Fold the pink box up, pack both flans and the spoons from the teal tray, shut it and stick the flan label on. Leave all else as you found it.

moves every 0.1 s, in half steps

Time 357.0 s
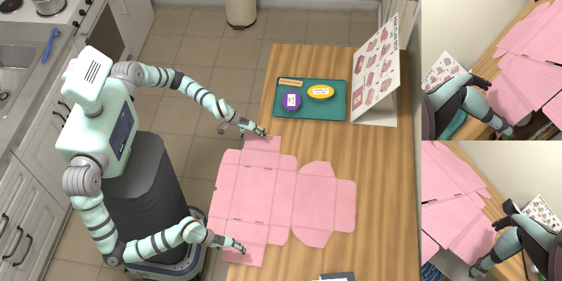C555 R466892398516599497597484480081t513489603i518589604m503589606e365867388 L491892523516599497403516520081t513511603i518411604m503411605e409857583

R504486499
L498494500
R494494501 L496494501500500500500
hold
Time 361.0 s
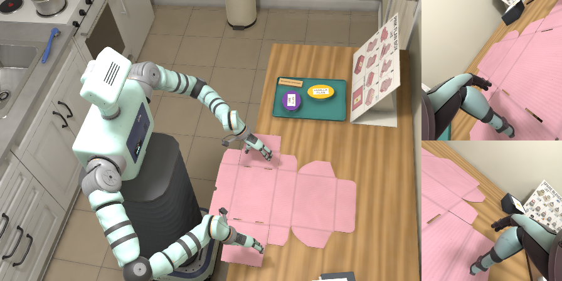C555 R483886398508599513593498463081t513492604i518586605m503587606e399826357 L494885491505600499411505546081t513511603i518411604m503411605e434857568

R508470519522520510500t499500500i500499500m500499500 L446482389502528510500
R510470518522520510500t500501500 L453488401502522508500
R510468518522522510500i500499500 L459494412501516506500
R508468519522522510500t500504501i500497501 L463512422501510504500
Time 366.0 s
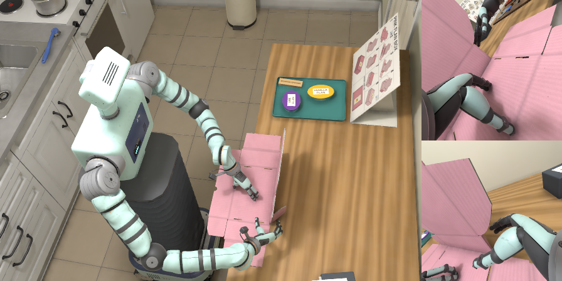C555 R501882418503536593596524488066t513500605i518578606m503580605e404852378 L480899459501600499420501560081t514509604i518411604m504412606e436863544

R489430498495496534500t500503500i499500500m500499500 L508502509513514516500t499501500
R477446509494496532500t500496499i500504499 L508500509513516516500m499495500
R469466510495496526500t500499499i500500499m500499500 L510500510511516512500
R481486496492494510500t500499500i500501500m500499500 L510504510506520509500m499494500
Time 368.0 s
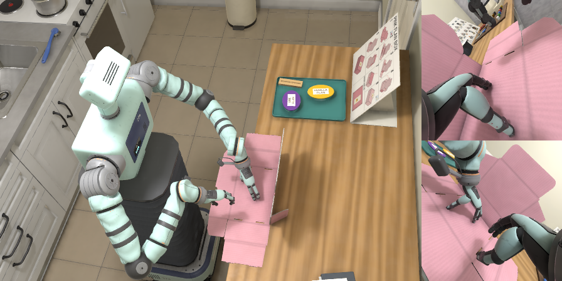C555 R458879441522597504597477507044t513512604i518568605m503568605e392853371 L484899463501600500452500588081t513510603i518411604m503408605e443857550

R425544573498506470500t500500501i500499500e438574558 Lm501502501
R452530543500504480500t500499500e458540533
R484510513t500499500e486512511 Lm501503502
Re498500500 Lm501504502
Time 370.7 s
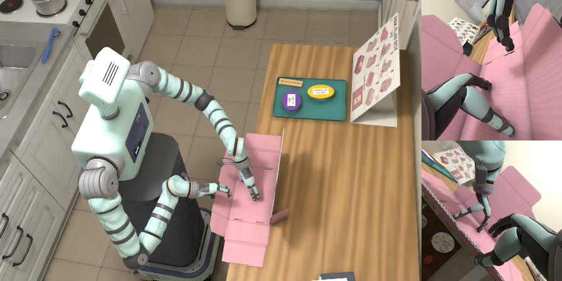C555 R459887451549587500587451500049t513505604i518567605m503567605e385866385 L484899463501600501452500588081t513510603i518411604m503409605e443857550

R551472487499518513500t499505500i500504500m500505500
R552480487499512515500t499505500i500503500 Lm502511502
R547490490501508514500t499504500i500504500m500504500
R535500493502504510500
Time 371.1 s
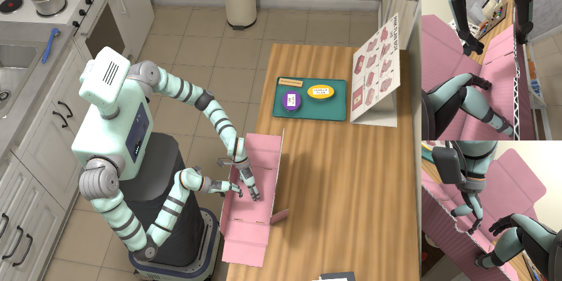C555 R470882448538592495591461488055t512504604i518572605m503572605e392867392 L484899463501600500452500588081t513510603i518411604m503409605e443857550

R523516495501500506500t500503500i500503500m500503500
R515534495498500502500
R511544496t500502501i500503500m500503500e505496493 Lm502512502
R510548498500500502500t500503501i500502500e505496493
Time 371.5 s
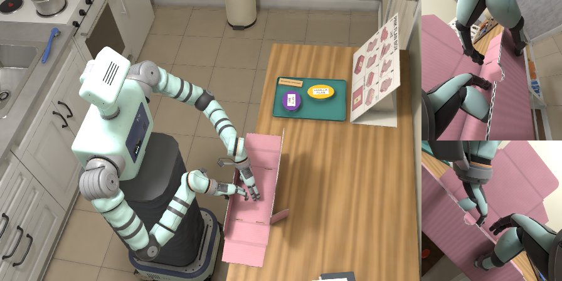C555 R473888448535593495593464488061t512501604i518575605m503575605e394867392 L484899463501600500452500588081t513510603i518411604m503409605e443857550

R505542497502500510500t500501501i500505500m500504500e504498499 Lm502512503
R498530498503500522500t501502501i500505500m500505500e505500505
R492520500503500532500t501501501i500506500m500506500e511500512
R488512500505500544500t501493499i500508499m500510500e516502519 Lm502513502
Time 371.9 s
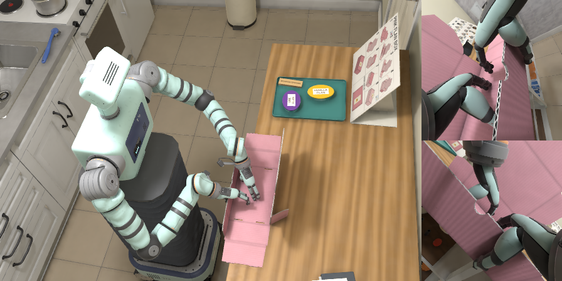C555 R473895447524597497596476487067t512500605i518580605m503580605e395867393 L484899463501600500452500588081t513510603i518411604m503409605e443857550

R488508500506500538500t501490498i500508499m500509500
R492502502502500520500t500490497
Rt500492497
hold
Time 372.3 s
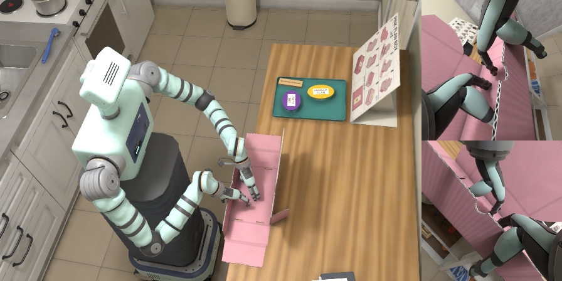C555 R470897448504600499599496487081t513490603i518589604m503589605e397867396 L484899463501600500452500588081t513510603i518411604m504410605e443857550

R500500500
R500500500t500501500
Rt501504501
Rt501506502 Lm502513502
Rt501507502
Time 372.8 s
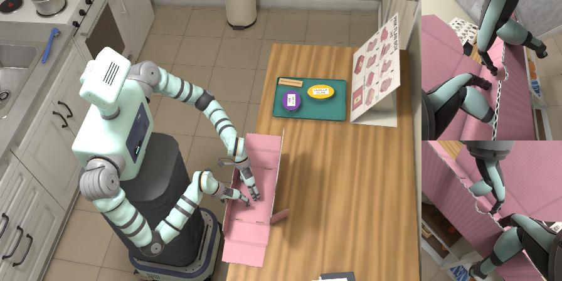C555 R470897448504600499599496487081t514490602i518589604m503589605e397867396 L484899463501600500452500588081t513510603i518411604m504410605e443857550

Rt500507502
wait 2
Rt500501500
hold
Rt500499499 Lm501513502
hold
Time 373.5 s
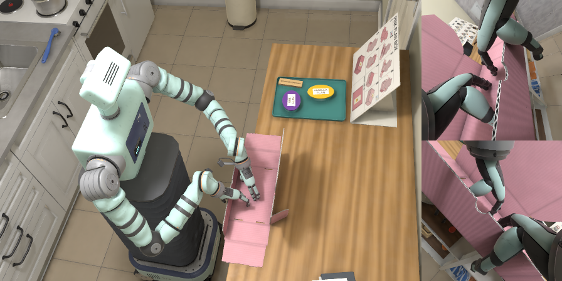C555 R470897448504600499599496487081t514495603i518589604m503589605e397867396 L484899463501600500452500588081t513510603i518411604m504410605e443857550

hold
Rt499499500
Lm502514502
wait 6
R500504500500500502500
R500510500501500504500
R500512500
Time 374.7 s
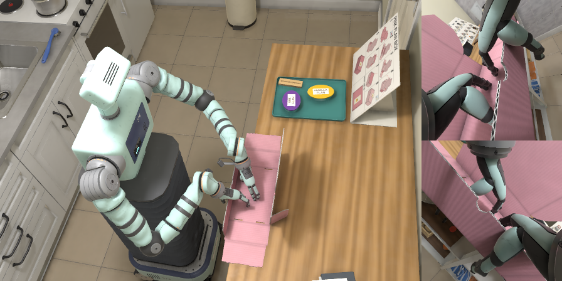C555 R470898448503600500599497487081t513494603i518589604m503589605e397867396 L484899463501600500452500588081t513510603i518411604m503410605e443857550

R500514500t501500500
R495518497
R491518496 L497506507
R493518497m500499501 L497480505
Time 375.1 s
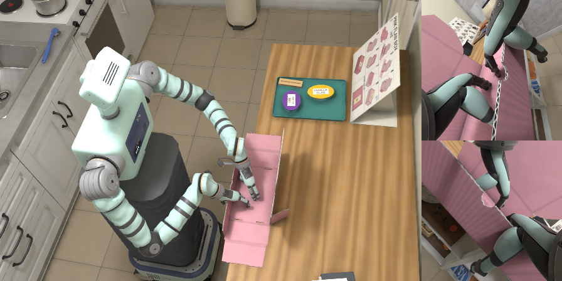C555 R469900448504600499599496487081t514494603i518589604m504593604e395867395 L484899463501600501452500588081t513510603i518411604m504411606e443857550

L499452504505500505500m501513501
Rm500495502 L503436505503498504500m499497500
R501514496502500508500m500494503 L506440511501494506500m499489499
Rm499493503 L513444534498480511500m499488499
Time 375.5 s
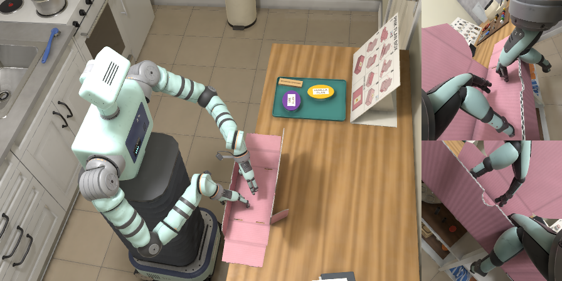C555 R469900448505600499599495487081t514494603i518590604m504593603e395868395 L484887465498600502450497587081t513510603i518411604m504418607e447853551

Rt499500500 L519448561493464518500
R500514498m499492503 L525456581490454522500m499497499
Rm499491503 L531464590491452526500
Rm499491504 L534474595489456527500
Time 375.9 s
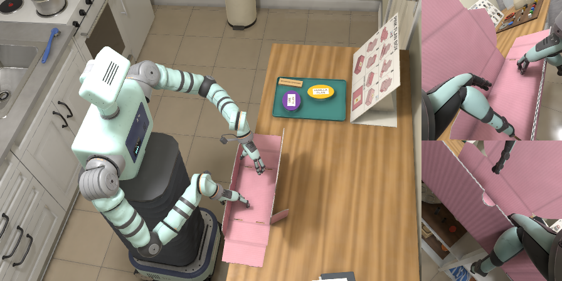C555 R469900448506600499599494487081t513494603i518590604m504593604e395868395 L489877481483598493426492567081t513510603i518411604m503411606e446849564

Rm499490504 L535486601488460529500
Rm499489504 L539496608488468529500
L544504611486474530500
Rm499488503 L547512611486478530500e478484541
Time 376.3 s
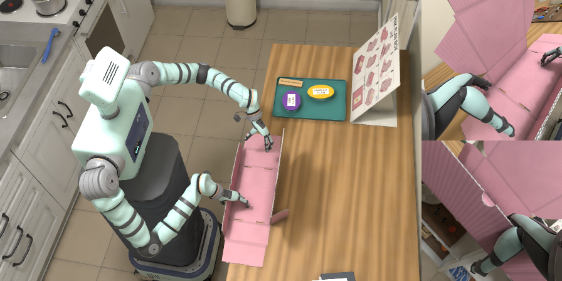C555 R469900448506600499599494487081t513494603i518589604m504593605e395868395 L496876504466591476414480548081t513510603i518411604m503411605e441844578

L552516602485482528500e490490522
Rm499487503 L557518566488486523500
L562522524492490518500
Rm500486503 L562522485497494513500
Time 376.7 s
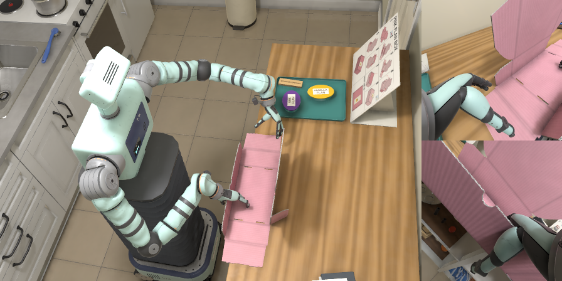C555 R469900448506600499599494487081t513494603i518589604m503592605e395868395 L508880519453580462414469541081t513510603i518411604m503411605e443842578

L554520456499498506500
Rm500486503 L527512433500500502500
Rt501500500m500485502 L494504424500498500500
L457500448489488498500
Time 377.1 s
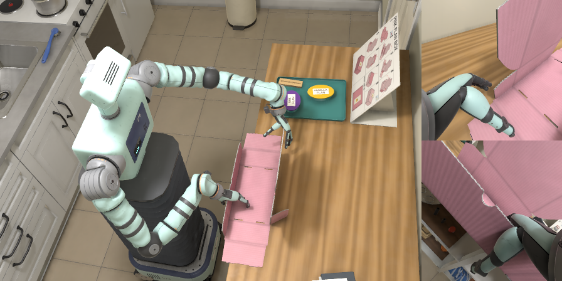C555 R470900448506600499599494487081t513494603i518589604m504591605e395868395 L514883507450577461415466540081t513510603i518411604m503411605e450842566

L430500478475478497500
Rm499485503 L424500487467474497500
L429504482464474493500
L440508466465478489500
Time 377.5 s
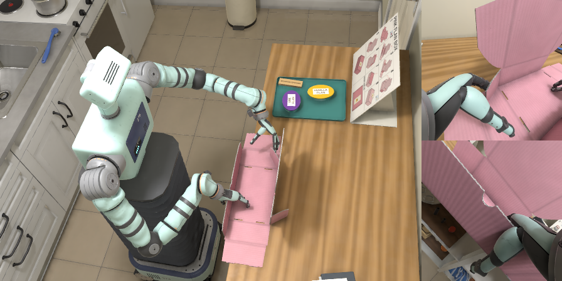C555 R470900448506600499599494487081t514494603i518589604m503591605e395868395 L501884503460569440409475532081t513510603i517409604m503411605e432854577

L449510449468480482500e410568482
Rm500484503 L462510434477480478500i501502501e422566459
Rt499500500m500483503 L476510423489482476500i501502501e441558441
L496510421497482476500
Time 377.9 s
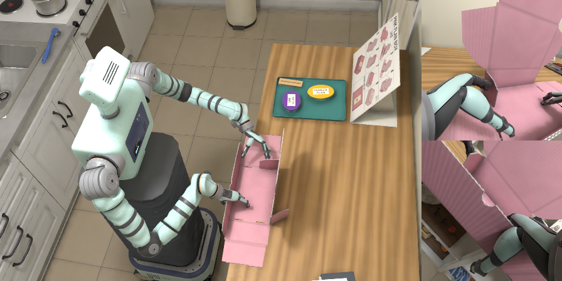C555 R469900448506600499599494487081t514494603i518589604m503592605e395867395 L492886492480560422402493520081t513510603i517411604m503411605e416867569

Rm499482503 L513508426502484479500
L527504441501490487500
Rm499481503 L533502461
L522500479
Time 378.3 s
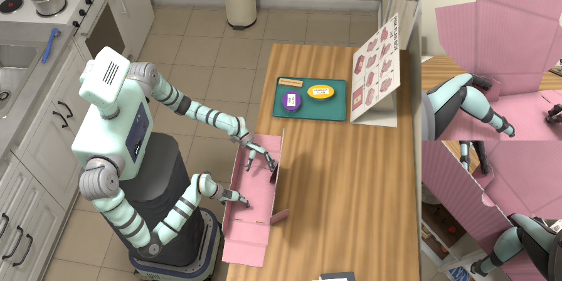C555 R469900448506600499599494488081t513494603i518589604m504592605e395868395 L496888478495561421401505511081t513510603i518412605m503411605e417872557

Li500499500
Rm500481503
Rm500480503 L497498505502500500500i500499500m501498500
L483492538503498495500
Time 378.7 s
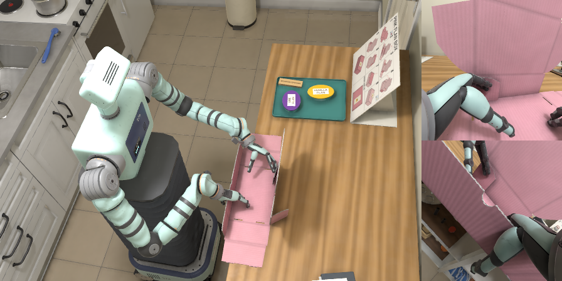C555 R470900448506600499599494487081t513494603i518589604m503592605e395868395 L498888477495561421401505510081t513510603i518412605m503412606e417871556

L471486577502494489500
Rm500479502 L475488597503492487500
L491492604504492489500i500499500
Rt501500500 L501494602504492491500
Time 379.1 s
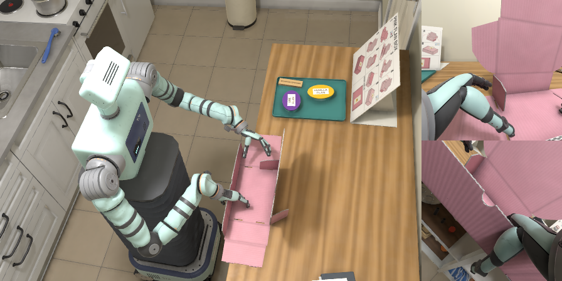C555 R470900448506600499599494487081t513494603i518589604m504591605e395868395 L494886494504563423401513506081t513510603i518411604m504410606e407869571

L498494598504494491500
L474496583e454470563
Rm499479502 L449498558
Rm500479502 L442498504500500500500
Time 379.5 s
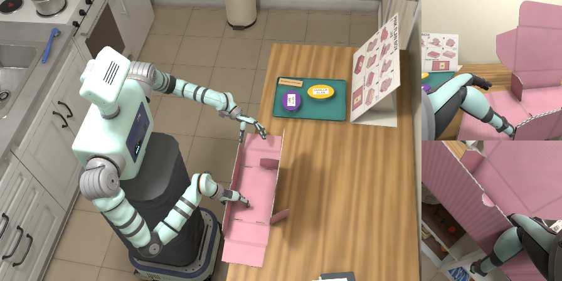C555 R470900448506600499599494487081t514494603i518589604m503591605e395867395 L490886515510564424402517502081t513510603i518412605m504410606e397863584

Rm500478502 L456498456
L499496445
L539494453
Rt499501500 L560496455
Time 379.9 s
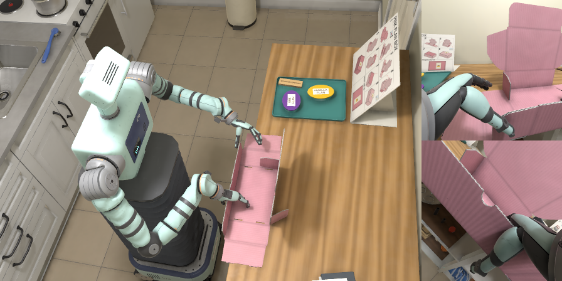C555 R470900448506600499599494487081t514494603i518589604m504591605e395867395 L487885507510564424402518502081t513510603i518412605m504410606e397868577

Rm499477502 L564496446
L545496431
L518496421
L483496420
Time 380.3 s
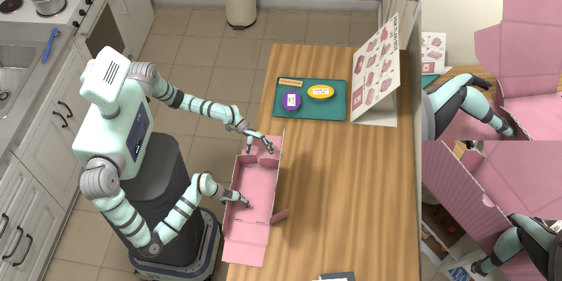C555 R470900448506600499599494487081t513494603i518589604m503590605e395867395 L497885493509564424402517503081t512511603i518412605m504410606e408872565

L461498430
L469498459
Rm500477501 L489498486
hold
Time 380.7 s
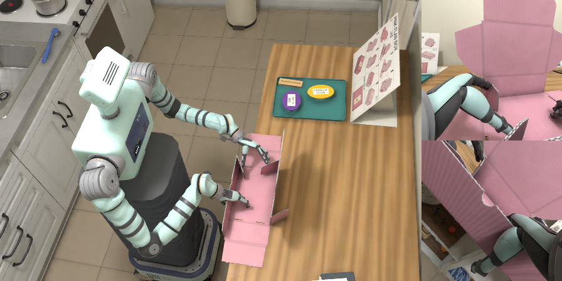C555 R470900448506600499599494488081t513494603i518589604m503591605e395867395 L492885484510565424402518502081t512510603i518411604m504410606e404875557

Rt501500500 L500498498
Lt502501500
hold
L493498497
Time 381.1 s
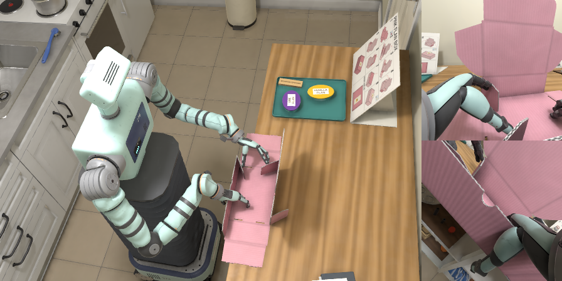C555 R470900448506600499599494488081t514494603i518589604m503590605e395867395 L492885484510564424402518502081t513510604i518412604m504410606e404875557

L476498491i500498500
Rm500477502 L463498487
L474498491i500499500
Lt501503499
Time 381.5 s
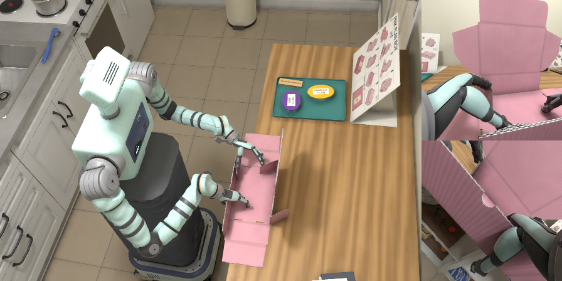C555 R470900448506600499599494488081t514494603i518589604m503589605e395867395 L487885483510564424402518502081t513508604i518411604m504410606e399876556

L497498496m499501500
L504498507t501505498i500501500
L522496547495498497500t501506498
L537492588491496494500
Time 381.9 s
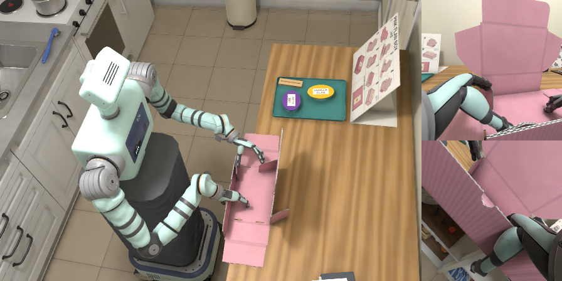C555 R470900447507600499599493488081t514494603i518589604m504589605e395867395 L487885484510564424402518502081t514509604i518411604m503411606e399875560

Rt499500500 L531496602488496490500t500504499i499499500
L514502595485496489500t499500500e492460589
L486510582485496485500t499498501
Rm500479502 L464516571482496483500t499497501
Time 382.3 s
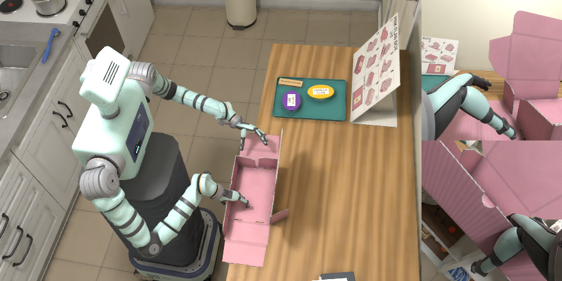C555 R470900448506600499599493488081t513494603i518589604m503589605e395867395 L492885505517555418403526497081t514513602i518410604m503411606e398866580

L441526569480494482500e527380631
L424536575479492480500e521392600
L432528555483496485500
Rt501500500m500479502 L465510518491502494500
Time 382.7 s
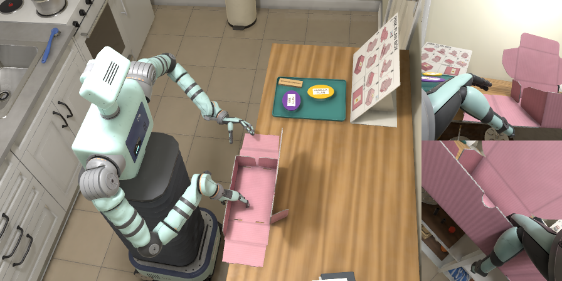C555 R470900448506600499599494487081t513494603i518589604m503589605e395867395 L477891522529539412409539487081t513511603i518411604m503411606e399847600

hold
Rm500479502
L501500496500500500500
Rm500480502 L500500498
